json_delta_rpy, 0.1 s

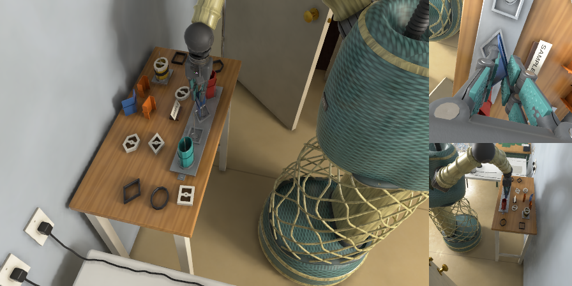R 594 -124 965, 3 0 -100, 98 -21 3, 15. Base. Camera 539 725 1811, 0 -60 -80, -100 -1 1

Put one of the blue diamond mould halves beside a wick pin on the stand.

{"arm": {"position": {"x": 0.0, "y": -1.5, "z": -4.0}, "rotation": {"roll": -0.3, "pitch": -0.4, "yaw": -0.5}, "grip": 0.08}}
